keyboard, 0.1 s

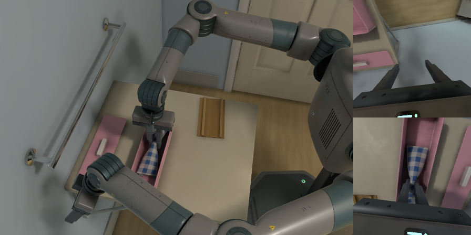R -58 1026 705, 0 100 0, -98 0 21, 17. L -273 964 451, -46 88 10, -21 0 -98, 92. Base. Camera 1057, 1 78 63, 100 -2 0

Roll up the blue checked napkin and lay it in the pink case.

R> f1 x5
